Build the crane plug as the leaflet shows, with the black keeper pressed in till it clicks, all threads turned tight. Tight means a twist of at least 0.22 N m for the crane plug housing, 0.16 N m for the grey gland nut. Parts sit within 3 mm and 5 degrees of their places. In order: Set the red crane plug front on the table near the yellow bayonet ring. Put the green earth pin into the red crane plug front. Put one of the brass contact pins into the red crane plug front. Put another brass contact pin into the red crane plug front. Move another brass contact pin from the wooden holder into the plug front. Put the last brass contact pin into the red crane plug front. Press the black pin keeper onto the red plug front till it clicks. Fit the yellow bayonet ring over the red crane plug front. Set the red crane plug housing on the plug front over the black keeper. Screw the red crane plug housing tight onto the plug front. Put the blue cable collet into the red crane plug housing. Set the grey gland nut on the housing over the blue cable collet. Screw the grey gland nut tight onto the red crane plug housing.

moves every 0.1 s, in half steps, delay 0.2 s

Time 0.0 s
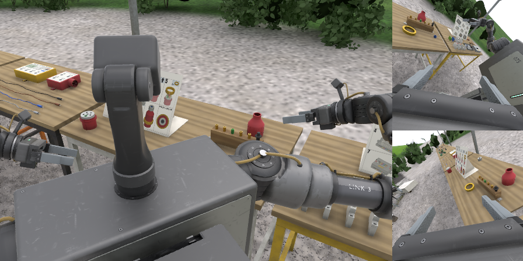C531 R575622469426542553565525572110e624622375 L418626422593534515529459414110e332631358

hold
B503500504
B511500514
B522501528
R491502507 L494504506 B532501542
B541502553
R491500507 B548503561
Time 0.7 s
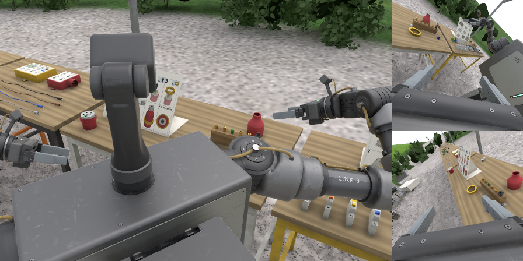C531 R569622475424541550562525575110e620622384 L413626422592534519533459415110e329631356

L492502497 B556503566
B560503568
R460494503 B559503574
B557504577
B553504573
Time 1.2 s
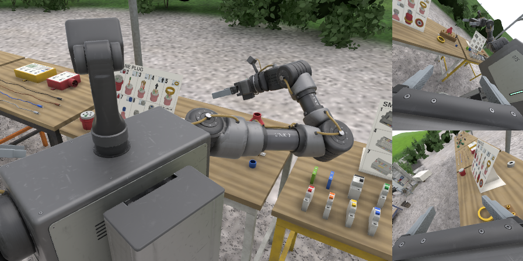C531 R512624520413542528541525588110e590622437 L375627428584534541553458427110e313632340

B546503564
B540502553
B532502541
R497500498 B524501530
B513501516
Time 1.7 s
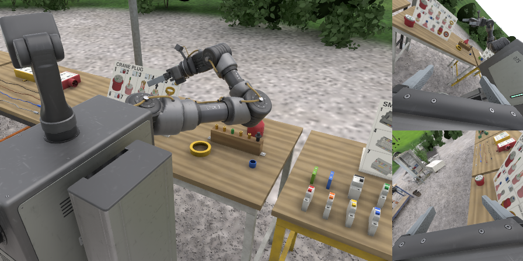C531 R453623543409541507518525595110e546622484 L343626421572534560569459441110e302631323

R511490485 L507496488 B505501503
B503501492
B506501483
B511500473
R490502500 L489504502 B515500465
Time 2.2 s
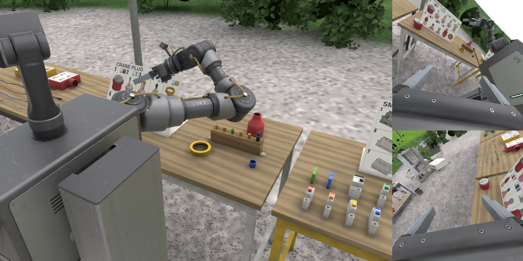C531 R444622544409541504516525596110e534622492 L337626419570534563571459443110e299632319

R493498496 B519500457
B522500450
R508502502 L505498503 B525499441
L503500506 B528499434
B530499429
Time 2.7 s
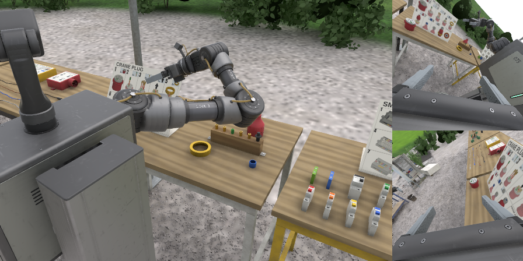C531 R458622546411542517529524592110e540622483 L334626439578534552562459433110e284631342

B532498424
R499498497 B535498418
B536497416
L503500503 B537497413
B539496408
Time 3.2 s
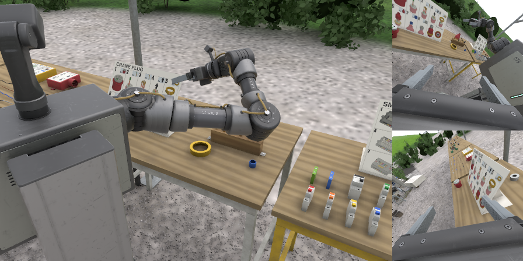C531 R486622545418542540552525582110e549622462 L339626473589534530543459420110e266631392

B539496414
B536497417
B535497418
B534496420
B534497424
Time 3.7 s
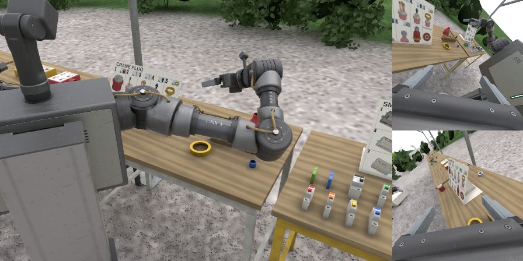C531 R519623533435542564575525561110e552622435 L356627512594534500515458410110e261632457

B532497430
B530497436
B526497442
L499498496 B524498450
R501498497 B521498456
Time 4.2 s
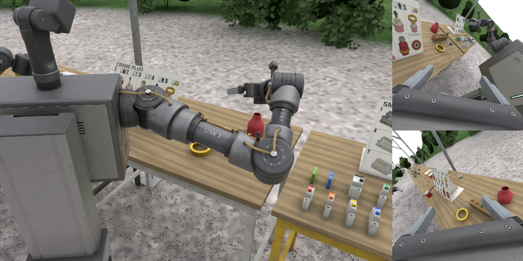C531 R543623515455542579589525538110e548622410 L381627539590534474490458410110e275632513

L497500499 B517498464
B513498470
R497500499 B509499479
R496498498 B506499486
R497498499 L498498497
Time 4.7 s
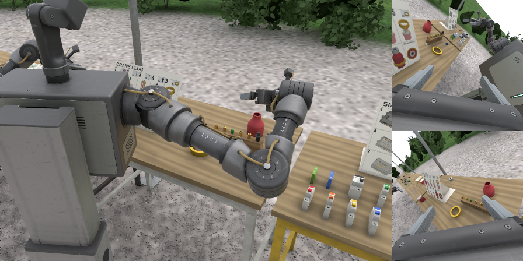C531 R554623503467542585594525525110e542622398 L396627550586534462477458412110e289631542

hold
hold
hold
hold
hold
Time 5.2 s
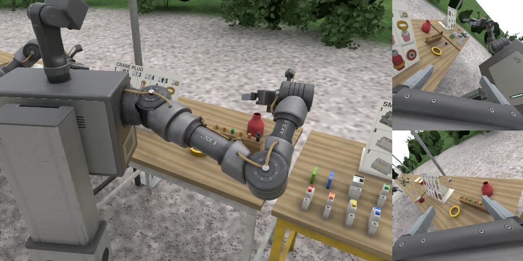C531 R554622502468542585594525524110e542622397 L397626551585534460476459412110e291631546

hold
hold
L502506522501490509496 B500500500
L504512546499482517500
L506516561497476523500
L506518564498474524500
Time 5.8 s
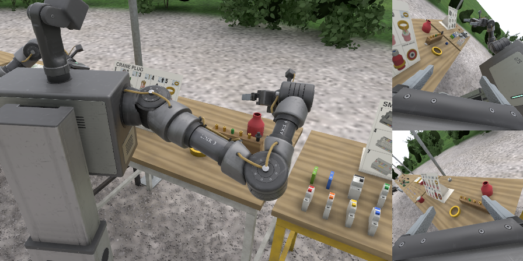C531 R554622502468542585594525523110e541622397 L398627553585536462479458412110e291631547

L503522563501472525500
L498524562501472525500e508458514
L492526561501472525500e505452513
L489528560503472524500e506458510
L486532555504472526500e507462508
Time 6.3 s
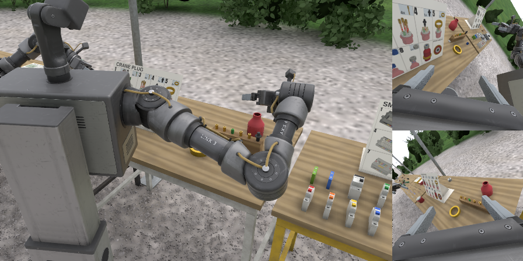C531 R554622502468542585594525523110e542622397 L399632567583552480506455411106e295621551

L481534553504472526500e503458505
L475538548503472524500e499464503
L473542544504472523500e499468503
L467546538506472522500e496476500
L462548534506470522500e497484502
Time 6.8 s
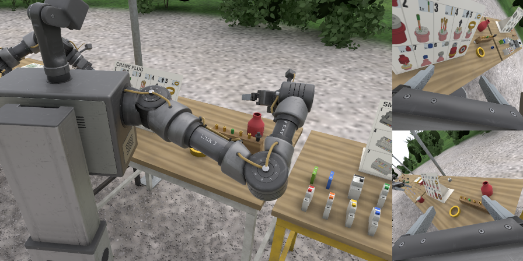C531 R554623502468542585594525523110e542622397 L394641584570571502540463416106e296611553

L458552527506470522500e493484497
L455556522506470522500e492484498
L449558516506472522500e495498499
L443564511508470521500
L441570503507470519500e487506494
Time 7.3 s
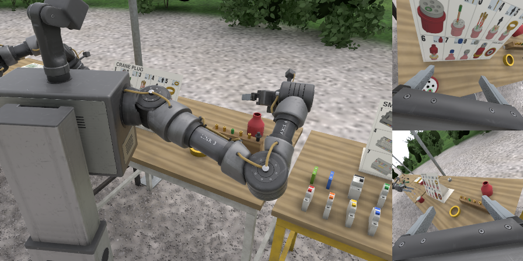C531 R554622502468542585594525523110e542622397 L386653592553582521565476428106e294606552

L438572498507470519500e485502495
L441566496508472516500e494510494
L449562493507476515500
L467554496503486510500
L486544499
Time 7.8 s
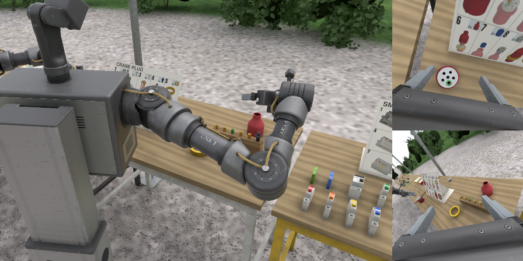C531 R554622502468542585594525523110e542622397 L369672593527588539586495450106e292608551

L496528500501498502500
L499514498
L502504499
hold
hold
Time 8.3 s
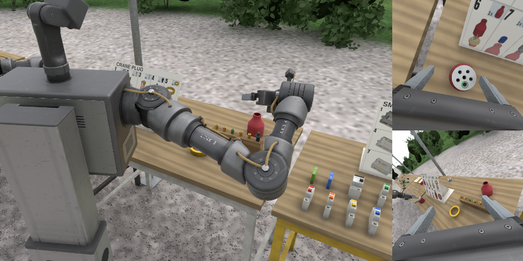C531 R554622502468542585594525523110e541622397 L364682593520588542590500456106e291614550

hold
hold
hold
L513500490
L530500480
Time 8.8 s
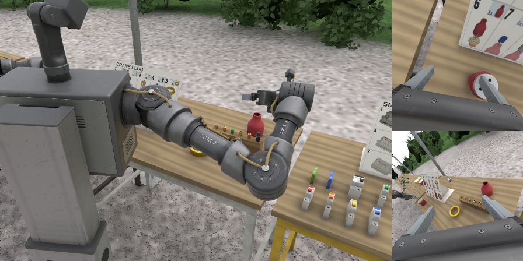C531 R554622502468542585594525523110e541622397 L365682593521588542590500456106e292614550

L545500471e538480524
L550500467e549472527
L544498472e544478523
L531500477e534480517
L514500489
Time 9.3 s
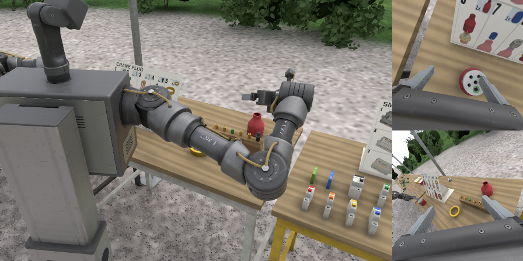C531 R554622502468542585594525523110e541622397 L373682587521588543590500456106e299611555

hold
hold
hold
L513500490
L524500481e528488511
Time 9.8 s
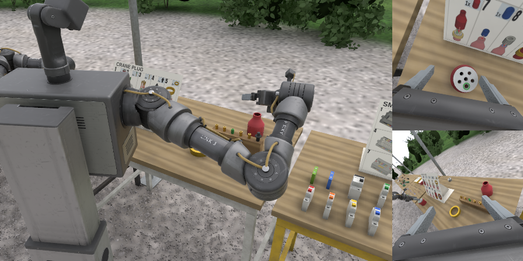C531 R554622502468542585594525523110e542622397 L377682584521588542590500456106e304608557

L527500479e533480513
L523498484e529480510
L513500490e519488508
Le507496503
hold
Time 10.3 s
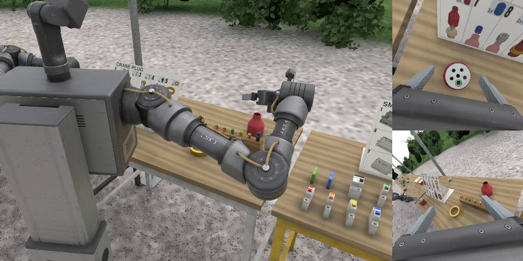C531 R554622502468542585594525523110e541621396 L382682581521588542590500456106e310605559

hold
L500518500
L502536499
L502544499
L500544500
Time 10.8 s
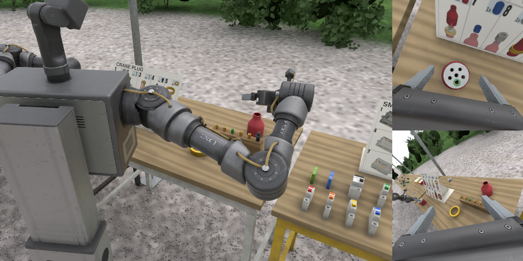C531 R554622502468542585594525523110e541622397 L382684580521588542590500456106e310606559

L499538498
L497530499
L499518498
hold
hold
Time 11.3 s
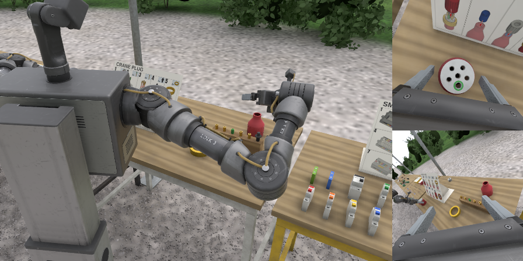C531 R554622502468542585594525523110e541622397 L383694580520588542590500456106e310614559

L500500500500500500472
hold
hold
hold
hold
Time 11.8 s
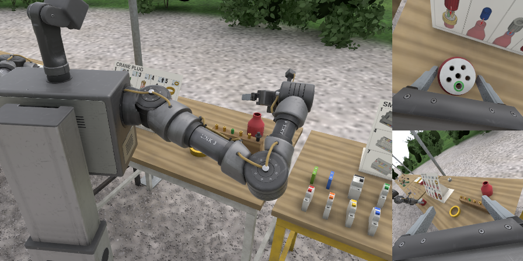C531 R554622502468542585594525523110e541622397 L383695580521588542590500456083e310615559

hold
L500500500500500500496
L500500500500500500505
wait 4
L502472499500502500500
L504442495500504500500
L513412487502508499500e508428505
L522398475503514498500e511412503
L528386469503518498500e510390497
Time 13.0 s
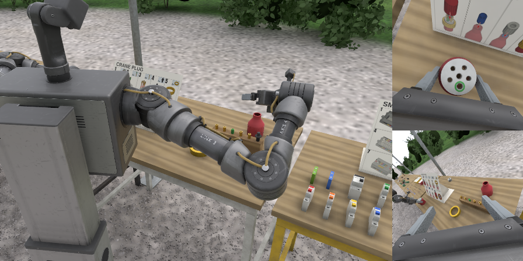C531 R554622502468542585594525523110e541622397 L383690580521588542589500455081e310611559

L530388468503518498500e513388490
L532388467503520498500e510400485
L532392467502520496500e507416480
L533390466502522496500
L532394464503522498500
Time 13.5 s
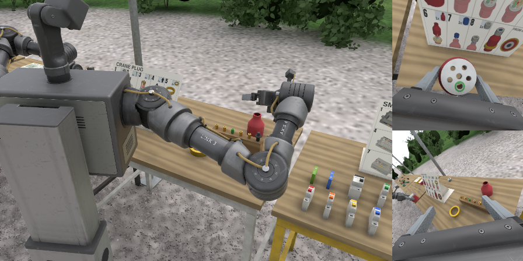C531 R554623502468542585594525523110e542622397 L390662572529587541581500442081e313585558

L526414470503518498500
L520438479502512499500
L512466488501508497500
hold
L500498500
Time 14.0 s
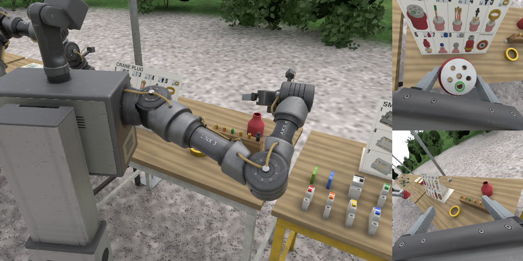C531 R554622502468541585594525523110e541622397 L397638564537585537571500429081e314568552

L498498501500500500500
L500498500
B501500500
B510500503
B525500507
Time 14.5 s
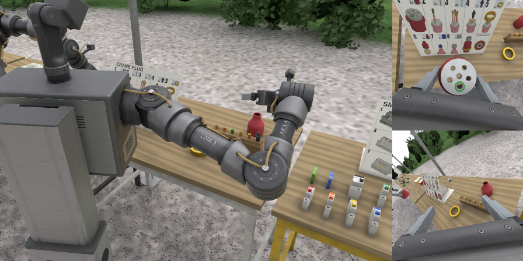C531 R554622502468542585594525523110e541622397 L397636564538585537569500428081e313568552

B539500512
B546501515
B544501514
B532500509
B516500503
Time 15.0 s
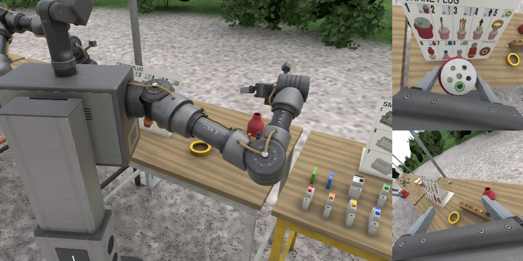C531 R554622516466541585594525525110e544622415 L396636575537585538571500429081e312568564

B502500497
B498500489
B499500478
B500500469
R502502508 L503504510 B501500462
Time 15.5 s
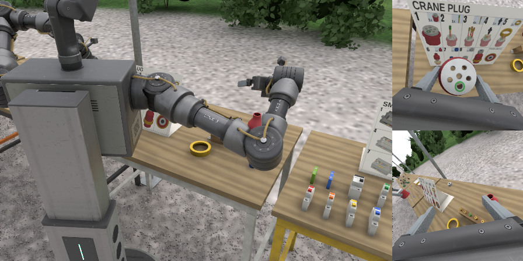C531 R554622529465541584593525527110e545622424 L395636586537585538572500430081e311568571

B501500455
B500500447
B499500440
R499500496 B499500434
B500500431
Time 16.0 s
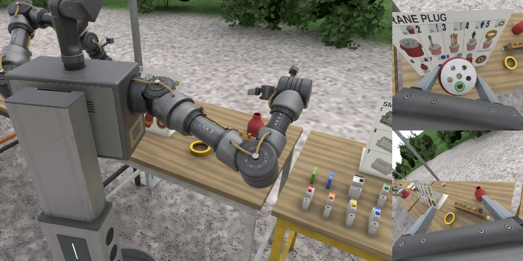C531 R562622507478542588596525512110e537622404 L413637587542585532561500421081e328568584

L501500501 B500500425
B500500423
R500500497 B500500420
B500500418
B500500416
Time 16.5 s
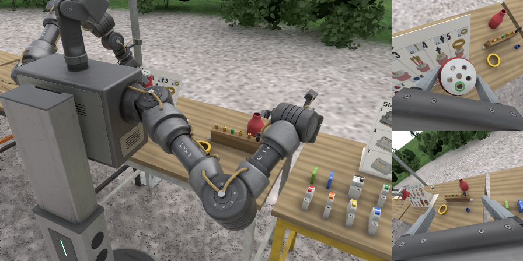C531 R566622464502542591596525486110e515622371 L445637580549585520538500407081e362568600

R498498499 B500500417
B500500418
B500500420
B500500423
B500500427
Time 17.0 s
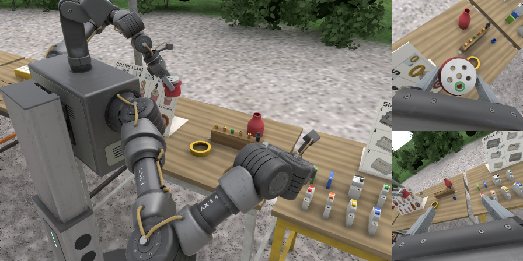C531 R557622414530542586587525458110e480621342 L477637562553585504508500400081e404568607

R500500502 B500500431
B500500438
L498498502 B500500444
B500500451
L498498502 B500500458
